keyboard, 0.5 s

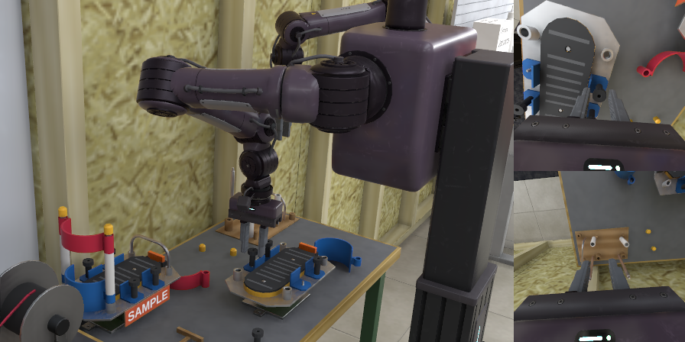R 94 481 1627, 0 100 0, -54 0 -84, 31. L 27 652 1279, -1 100 0, -92 0 40, 30. Base. Camera 760, 2 34 94, 100 -5 0

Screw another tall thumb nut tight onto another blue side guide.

L> q63
